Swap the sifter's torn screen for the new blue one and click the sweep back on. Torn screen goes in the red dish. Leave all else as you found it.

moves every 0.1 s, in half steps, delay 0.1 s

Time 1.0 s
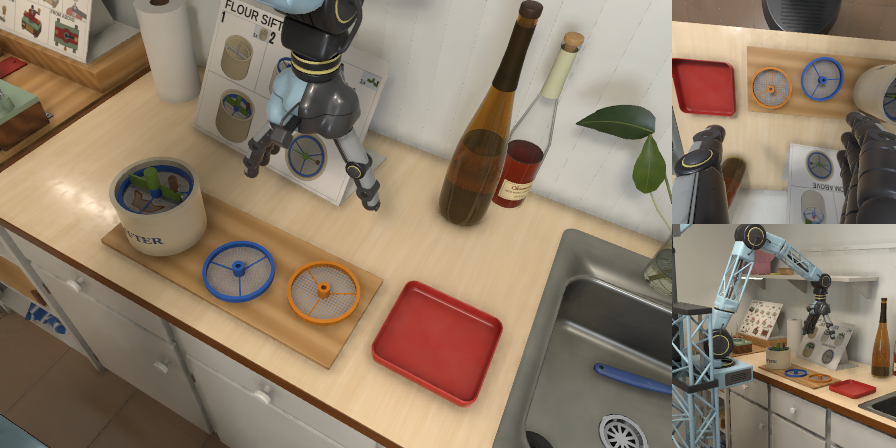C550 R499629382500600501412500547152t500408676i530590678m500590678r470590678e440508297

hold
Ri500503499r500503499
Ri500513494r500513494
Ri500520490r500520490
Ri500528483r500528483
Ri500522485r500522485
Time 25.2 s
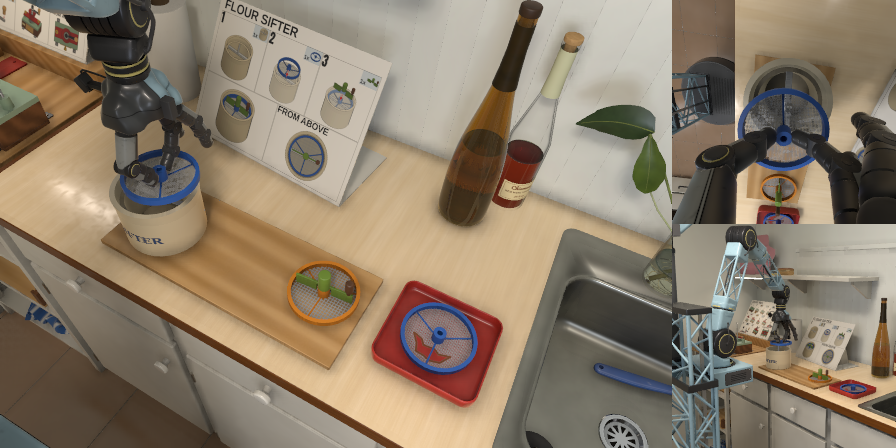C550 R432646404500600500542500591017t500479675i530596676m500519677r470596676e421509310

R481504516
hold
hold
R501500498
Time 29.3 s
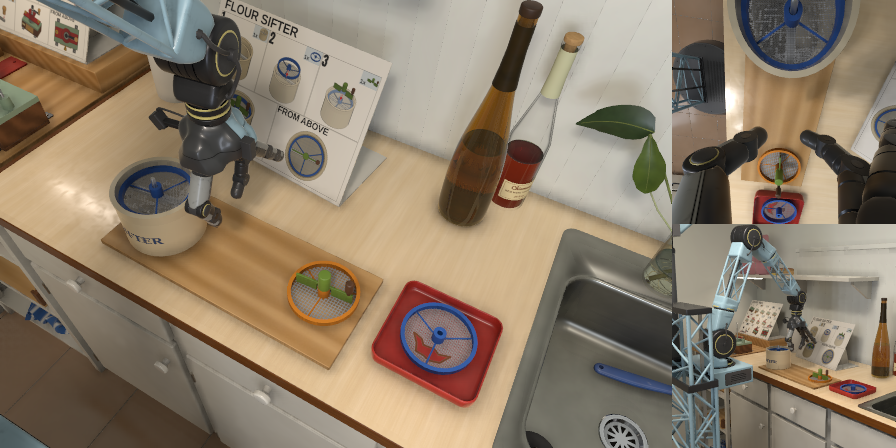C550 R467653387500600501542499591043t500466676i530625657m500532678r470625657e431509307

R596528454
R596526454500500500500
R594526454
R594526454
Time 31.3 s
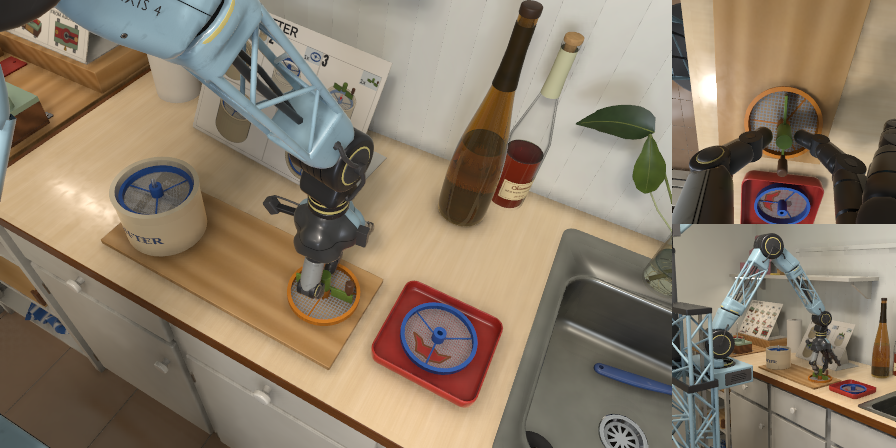C550 R504676370500600500542500591028t500473675i530625657m500524678r470625657e454519314

Rt500504500m500496500
Rt500504500m500496500
Rt500504500m500496500
Rt500499500m500499500
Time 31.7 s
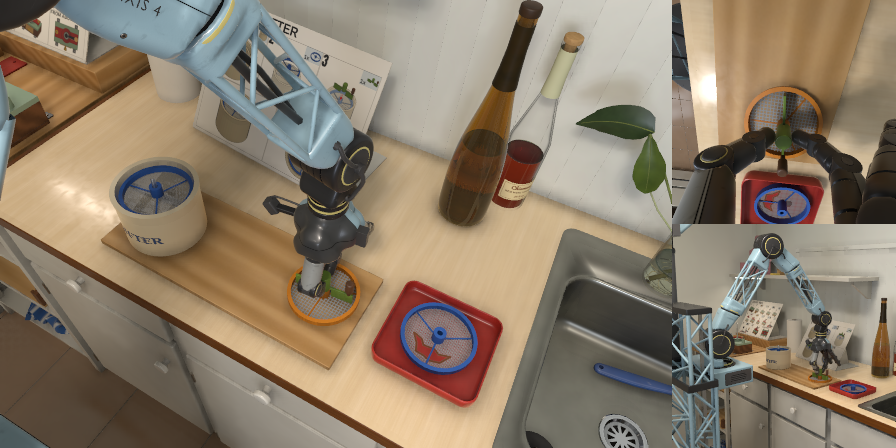C550 R504676370500600500542500591020t500477676i530625657m500520678r470625657e454519314

Rt500511496i500498502m500481492r500498502
Rt500524489i500495505m500463480r500495505
Rt500533482i500491507m500453469r500491507
R500496500t500532483i500492507m500454470r500492507
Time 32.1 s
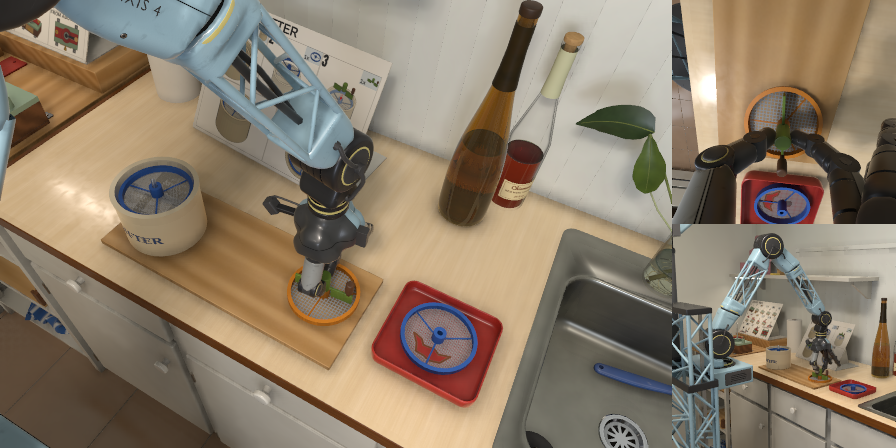C550 R504676370500600500542500591015t500479675i530621660m500517677r470621660e454519314

R500478500t500532484i500492506r500492506
R497456501i500492506m500453470r500492506
R484440509i500492505r500492505
R465438516i500492505r500492505
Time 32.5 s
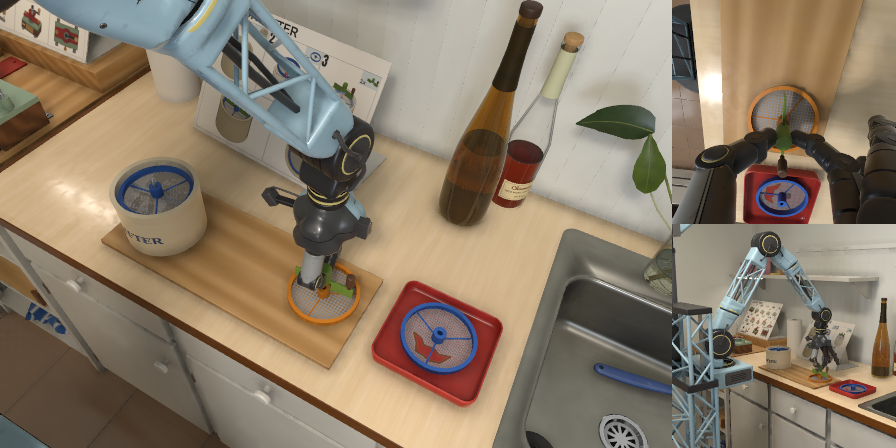C550 R503669370500600500542500591014t500480674i530611668m500517677r470611668e452517312

R441444528i500493504r500493504
R420452537i500493504r500493504
R412456542
R412458542i500495503r500495503
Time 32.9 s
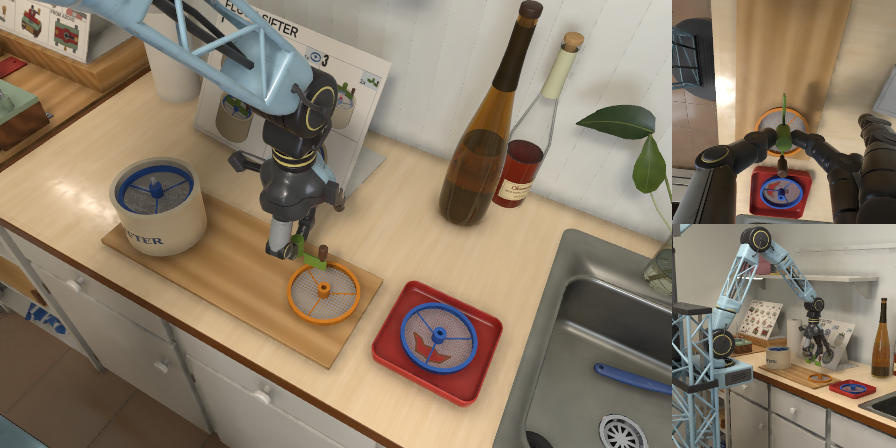C550 R490658377500600500542500591014t500480674i530602673m500517677r470602673e441512307

R412460542
R412460542
R412460542
R411462544
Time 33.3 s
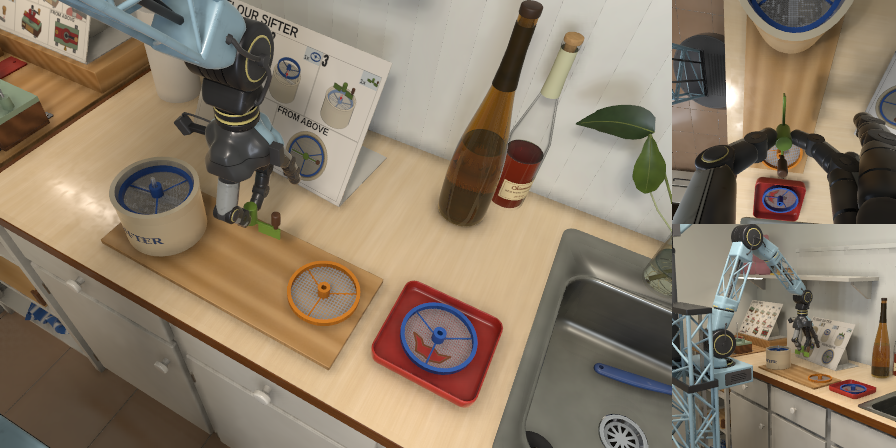C550 R471649386500600500542500591014t500480674i530599675m500517677r470599675e432508305

R411466544
R409474545
R407480544500498500500
R406484546
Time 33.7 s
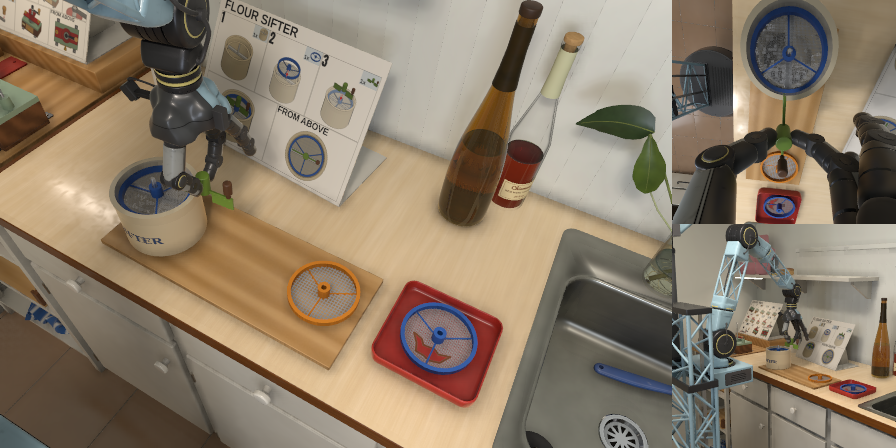C550 R448642397501600500542500591014t500480674i530599675m500517677r470599675e424507305

R407492544
R413500540499500502500
R433508531
R457512521
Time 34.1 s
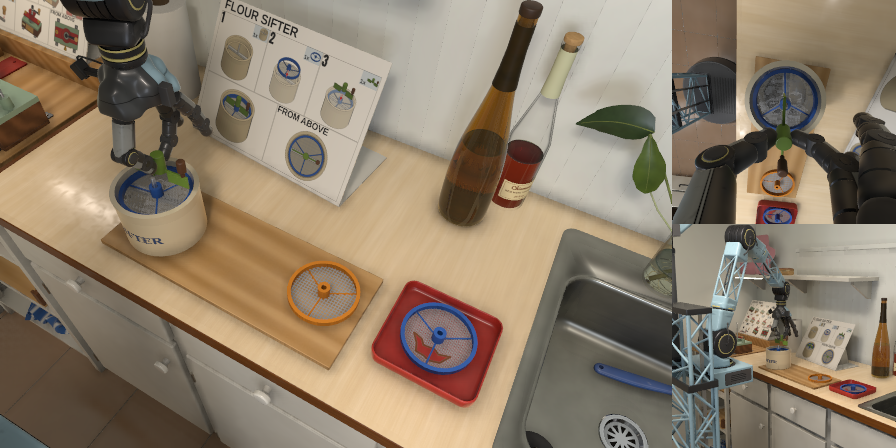C550 R432641405500600500541500591014t500480674i530599675m500517677r470599675e421508309

R481508510
R495504502
hold
hold
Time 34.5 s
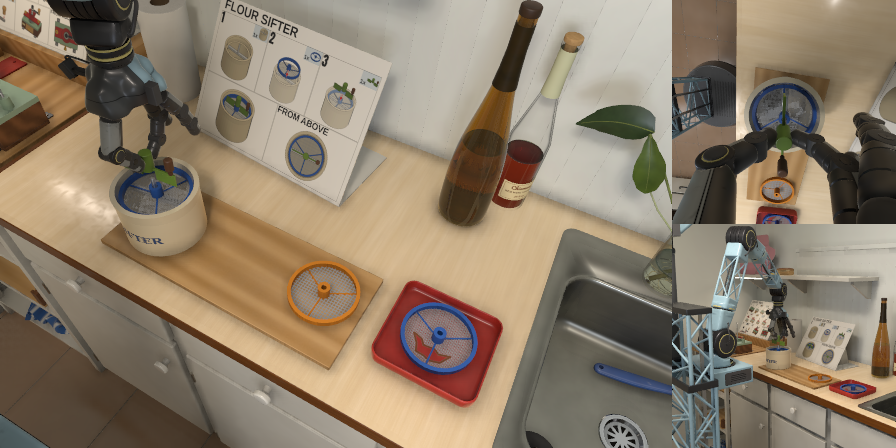C550 R427643407500600500541500591014t500480674i530599675m500517677r470599675e420509312

R500514500504500500500
R500526500508500497500
R501528498
R500522500
